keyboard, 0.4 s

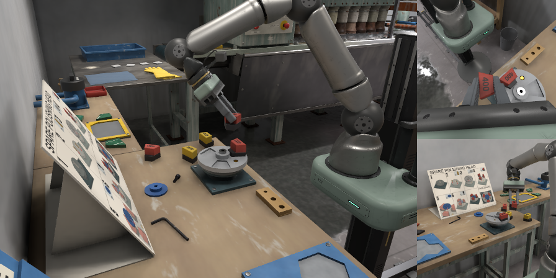R 68 321 870, 65 74 -15, -23 0 -97, 25. Base. Camera 471, 0 41 91, 100 -1 0

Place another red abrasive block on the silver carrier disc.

> r1 s4 q8 x25
